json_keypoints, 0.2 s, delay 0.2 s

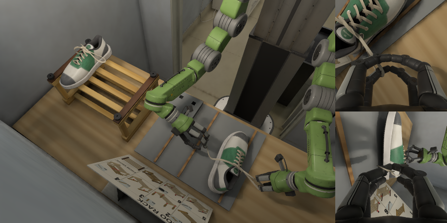R 525 -61 132, 2 87 -50, -13 49 86, 0, tips 18 -3 144, 18 8 144, -18 21 147, -18 -20 146. L 520 201 84, -1 -40 -92, -75 61 -25, 0, tips 18 4 131, 18 -5 130, -18 -8 144, -18 4 142. Base. Camera 880 50 1024, -39 -30 -87, -55 84 -4
{"right": {"points": [523.3, -164.8, 191.7, 526.5, -65.6, 123.5, 523.9, -55.7, 140.7], "thumb": [17.9, -2.7, 143.6], "index": [18.4, 8.3, 143.6], "middle": [-18.4, 21.2, 146.7], "ring": [-18.4, -20.4, 146.3]}, "left": {"points": [521.8, 248.7, 193.8, 512.8, 206.7, 81.3, 527.9, 194.6, 86.4], "thumb": [17.8, 4.4, 130.5], "index": [18.4, -4.7, 130.3], "middle": [-18.4, -7.7, 143.8], "ring": [-18.4, 3.8, 142.3]}, "base": [0.0, 0.0, 0.000]}

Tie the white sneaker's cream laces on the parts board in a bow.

{"right": {"points": [523.1, -164.8, 191.8, 526.4, -65.6, 123.6, 523.7, -55.7, 140.8], "thumb": [18.0, 4.6, 139.6], "index": [18.4, -4.3, 138.0], "middle": [-18.4, 21.3, 146.7], "ring": [-18.4, -20.7, 146.4]}, "left": {"points": [522.0, 248.9, 193.9, 513.1, 206.8, 81.4, 528.1, 194.7, 86.5], "thumb": [18.0, -13.1, 115.8], "index": [18.4, 21.5, 107.6], "middle": [-18.4, 2.0, 139.3], "ring": [-18.4, -2.7, 139.1]}, "base": [0.0, -0.1, 0.000]}
